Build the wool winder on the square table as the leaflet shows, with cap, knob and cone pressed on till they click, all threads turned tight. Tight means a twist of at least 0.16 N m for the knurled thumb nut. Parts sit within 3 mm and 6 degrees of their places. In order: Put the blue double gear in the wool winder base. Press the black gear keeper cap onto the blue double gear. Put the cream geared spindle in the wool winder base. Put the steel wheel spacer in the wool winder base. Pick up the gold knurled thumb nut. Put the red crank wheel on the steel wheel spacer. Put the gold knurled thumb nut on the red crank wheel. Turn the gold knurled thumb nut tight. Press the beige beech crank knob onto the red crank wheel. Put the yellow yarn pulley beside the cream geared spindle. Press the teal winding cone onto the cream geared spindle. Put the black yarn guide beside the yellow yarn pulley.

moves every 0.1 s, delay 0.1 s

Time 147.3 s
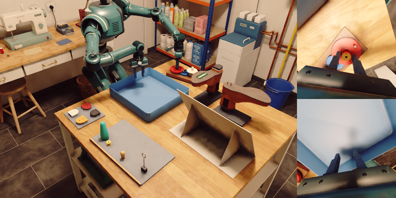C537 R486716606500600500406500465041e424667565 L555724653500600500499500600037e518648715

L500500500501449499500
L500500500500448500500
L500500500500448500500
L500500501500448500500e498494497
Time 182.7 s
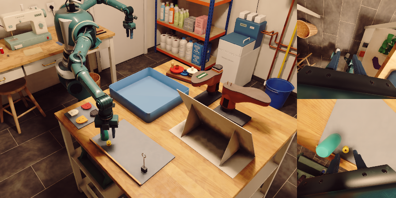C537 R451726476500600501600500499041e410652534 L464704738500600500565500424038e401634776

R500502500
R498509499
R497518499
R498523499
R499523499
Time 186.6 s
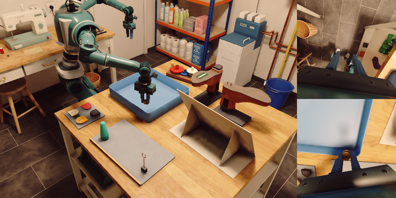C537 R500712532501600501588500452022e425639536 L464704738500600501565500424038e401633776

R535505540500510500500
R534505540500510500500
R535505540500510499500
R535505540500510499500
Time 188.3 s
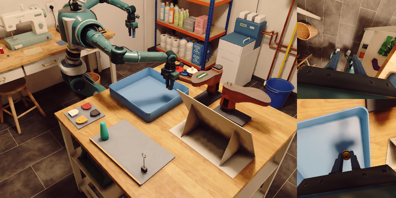C537 R537717574501600501569500427022e462651556 L470703744500600501565500424038e406633781

B554518501
B558520501
B560521500
B560520500
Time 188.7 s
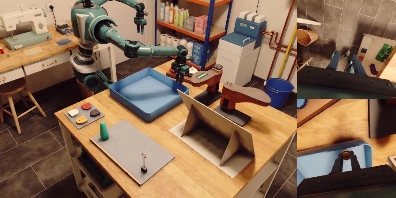C537 R555717593501600500569500427022e480651573 L488704763500600501565500424038e423633799

B557519500
B552517500
B544515500
B535512501
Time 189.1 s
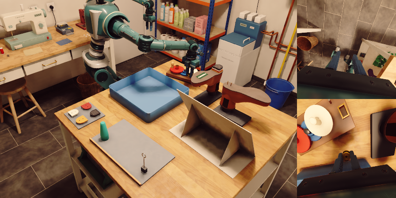C537 R573717611500600500569500427022e498651592 L506704781500600500565500424038e441633818

B524509501
B513504500
hold
hold
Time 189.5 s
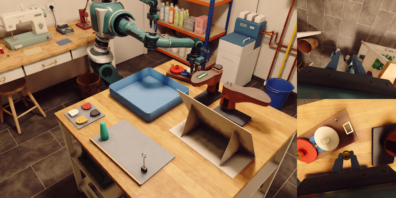C537 R579717619500600500569500428022e507651602 L513704789500600500566500424038e449633827

hold
hold
hold
hold
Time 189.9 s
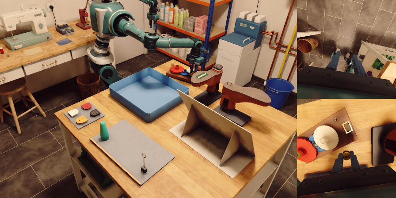C537 R579717618501600500569500428022e507651601 L512704788500600500566500424038e449633827

hold
R506492508500502500500
R514485517500504500500
R523485527500506501500
R529490534500507501500
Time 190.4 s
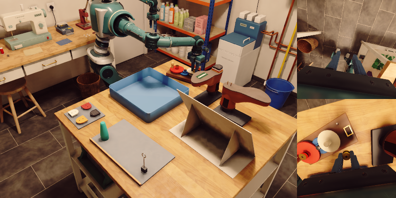C537 R582714621501600501567500426022e509652603 L513704788500600501566500424038e449633827

R529503535500507500500
R525515530500507499500
R516520520500505499500
R509518510
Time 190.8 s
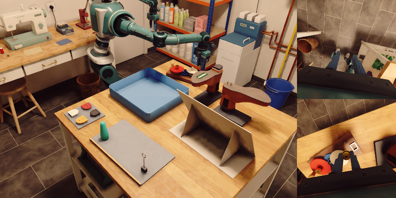C537 R594714636500600501558501419022e522655617 L513704788500600501566500424038e449633827

R504511504500501500500
hold
hold
hold
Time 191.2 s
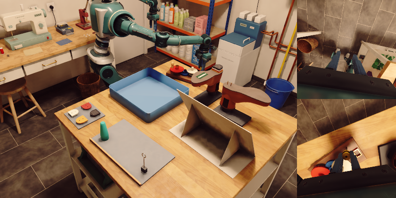C537 R597719638500600501556501417022e524657621 L513704788500600500566500424038e449633827

R499508499
R499516499
R500518499
R500516499500500499500
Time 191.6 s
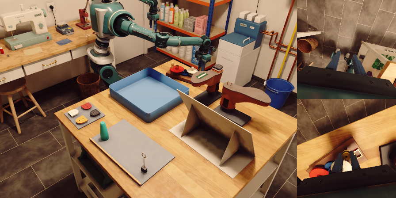C537 R596723638500600501556501417022e524659621 L513704788500600500566500424038e449633827

R500512499
R500508500
R500505500
hold
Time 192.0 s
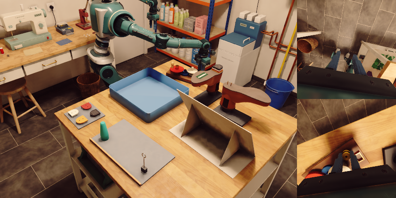C537 R596728638501600501556501417022e524660622 L512704788500600500566500424038e449633827

R500500500
hold
R500500500
R500504500
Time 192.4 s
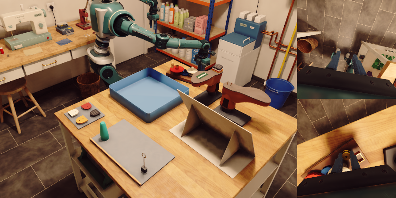C537 R596729638500600501556500417022e524661622 L513704788500600500566500424038e449633827

R500508499
R500509499
R500508499499500500512
R500505499
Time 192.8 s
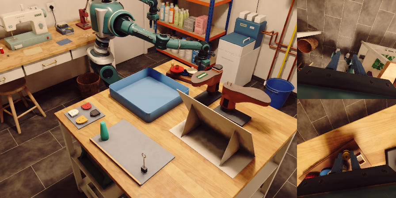C537 R596732638501600501556501417022e524662623 L513704788500600500566500424038e449633827

R500502500
hold
R500498500
R500487500
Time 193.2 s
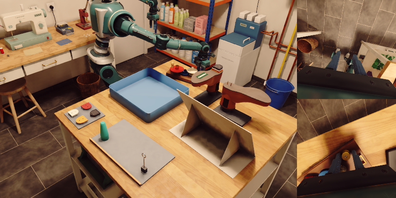C537 R596732638501600500556500417034e524662623 L513704788500600500566500424038e449633827

R500473499
R496460497
R492454492500500500519
R482462483
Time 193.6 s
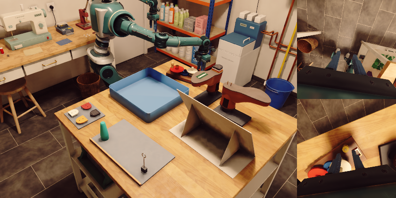C537 R595719637501600500556500417034e523658620 L513704788500600500566500424038e449633827

R472476473
R465488466
R461495463501499501500
R459499462
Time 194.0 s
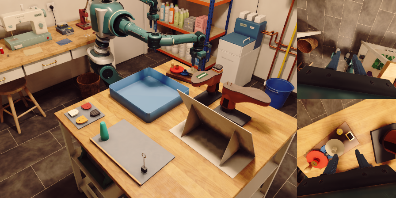C537 R582710625501600500557500418053e512652606 L513704788500600500566500424038e449633827

R460499462
R460499462
R460499462e459485479
R459498461e459487483
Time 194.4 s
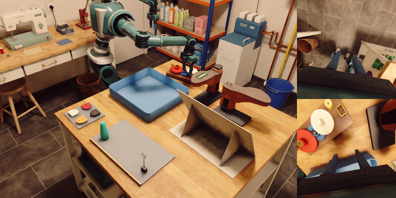C537 R564709608501600501557500418053e494646593 L513704788500600500566500424038e449633827

R460498461500499500500e458488486
R460499462e460487490
R460499462e462488493
R460498462500500501500e462491495
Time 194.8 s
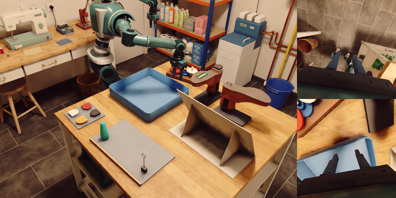C537 R547709591501600501558500418053e475640587 L513704788500600500566500424038e449634827

R460498462e463492497
R460498462e465493499
R460498461e467494501
R460498461e470496502
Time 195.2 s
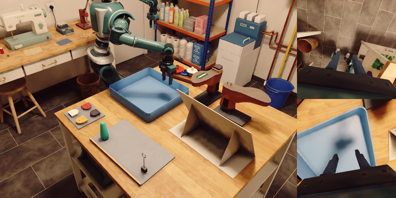C537 R529708575501600501558500418053e459636585 L513704788500600500566500424038e449633827

R460498462500499501500e471499503
R459499462
R460499462
R460498462
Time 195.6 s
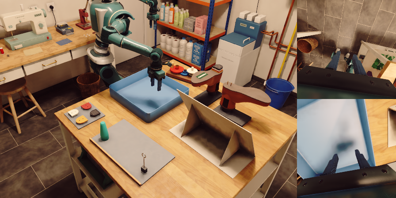C537 R511707558500600501559501419053e446635587 L513704788500600500566500424038e449633827

R460498462e481505504
R460498462
R460499462
R460498462
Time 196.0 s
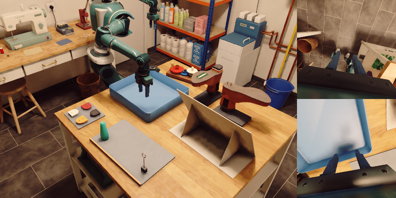C537 R494707541501600501559501419053e438637588 L513704788500600500566500424038e449633827

R460498462
R460498463499499500500
R462498464
R467499469500500501500
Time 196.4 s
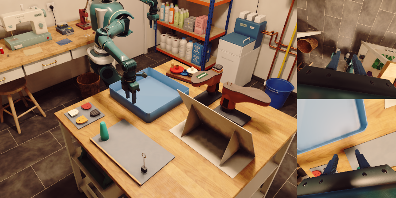C537 R476706525501600501559500419053e437639588 L513704788500600500566500424038e449633827

R475499476500500501500
R487499487
R496500496
R500500499
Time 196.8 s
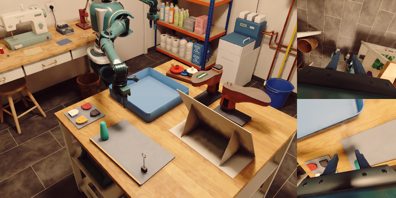C537 R467706517501600501559500420053e442642587 L513704788500600500566500424038e449633827

hold
B499499500
B492496500
B479491501
B465485501
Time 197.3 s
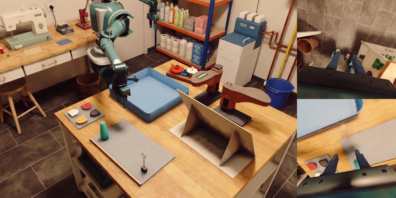C537 R466705516500600500559500420053e442642585 L512704787500600500566500424038e449633826

B455480502
B450478502
B450478502
B455480502
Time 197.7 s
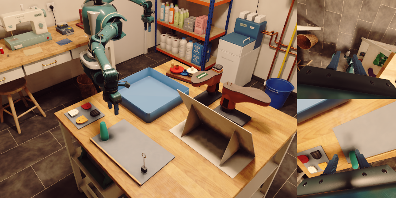C537 R455706500500600500560500420053e430642570 L499704772500600500566500425038e436633810

B464483501
B476489501
B490496500
hold
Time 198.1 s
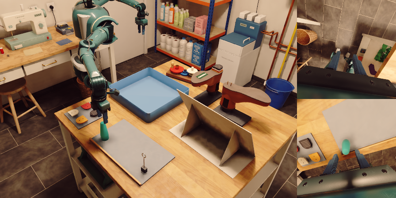C537 R444706486501600501560500420053e419642556 L487703758500600501566501425038e424633796

hold
hold
hold
hold
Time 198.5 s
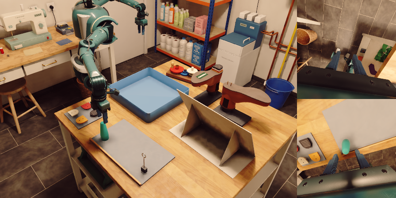C537 R444706486500600500560500420053e419642556 L488704758500600500566500425038e424633796

hold
R500502501500497500500
R499504501500494500500
R498507501500493500500
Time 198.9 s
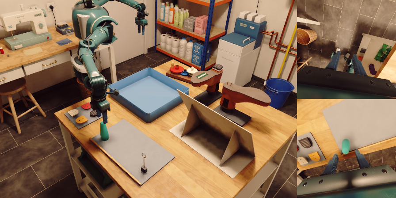C537 R444706486500600500561500421053e419643556 L488704758500600500566500425038e424633796

R498510502500492499500
R499518501500494499500
R499525500500497500500
R500525500
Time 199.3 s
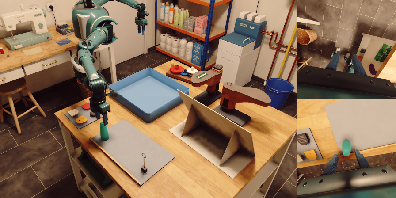C537 R443711487501600500569499428053e418645556 L487704758500600500566500425038e424633796

R500521500
R500515500
R500510500
R500505500
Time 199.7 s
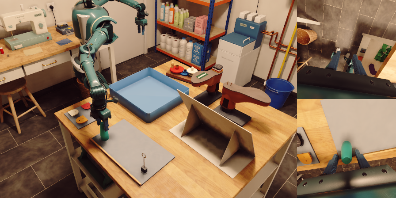C537 R443720487501600501570500428053e419650556 L487704758500600500566500425038e424633796

hold
R500500500
R500500500500500500460
R500500500500500500460
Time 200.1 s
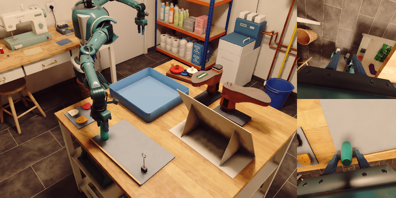C537 R443722487501600500570500428053e419651556 L487704758500600500566500425038e424633796

R500500500500500500460
R500500500500500500460
hold
hold
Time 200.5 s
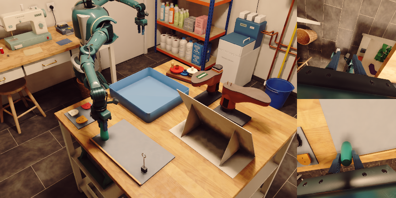C537 R443722487501600500570500428032e419651556 L487704758500600500566500425038e424633796

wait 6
R501500500
hold
hold
hold
R501487502
R505475504
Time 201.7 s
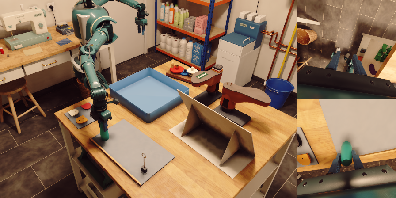C537 R444721487501600501570500428032e419651556 L487704758500600500566500425038e424633796

R516472512
R528477520500499500500
R537482526
R541486530501498500500e498486503
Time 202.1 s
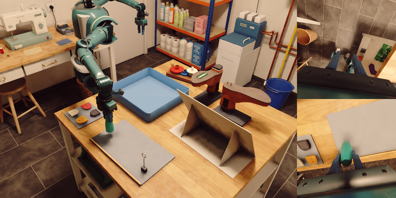C537 R453710493501600500571500429032e416642557 L487704758500600501566500425038e424633796

R542487532501498499500e501490501
R542487532e505490500
R542487533500499500500
R542488534500498500500
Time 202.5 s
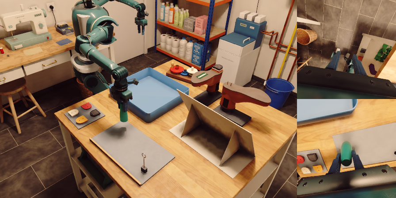C537 R471704507501600500572500431032e416637557 L487704758500600501566501425038e424633796

R541490535500498499500
R541492536501498499500
R541494536501498500500e518498498
R541496537500498500500e522501497
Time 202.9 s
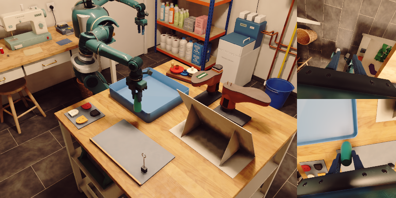C537 R489700522501600501574500433032e422632557 L487704758500600501566500425038e424633796

R540497537500498500500e523500498
R539498538e526502498
R539498539500498500500
R538498539500498499500
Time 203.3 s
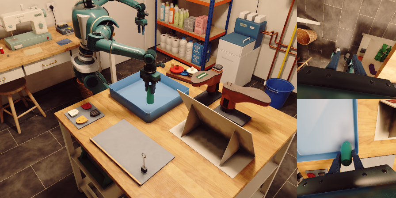C537 R507698539501600500576500435032e433632556 L487703758500600501566500425038e424633796

R537497540500498499500
R537497540
R537498541501498500500
R536498542501498500500e535516505
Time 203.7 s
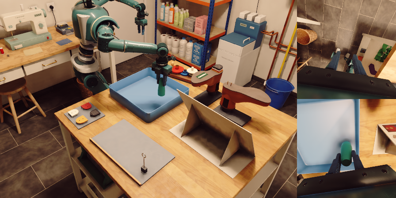C537 R523697556501600500577499437032e446634556 L487704758500600501566500425038e424633796

R535497542500498500500
R535497542
R534498543500498499500
R534497544500498499500
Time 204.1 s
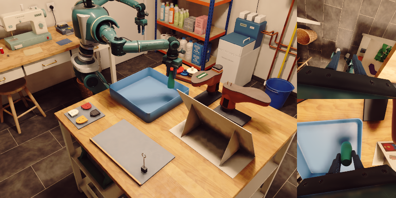C537 R539696575501600501579500439032e463641560 L487704758500600501566500425038e424633796

R532497544500498500500
R532498545
R532498545500499499500
R531497545500498499500
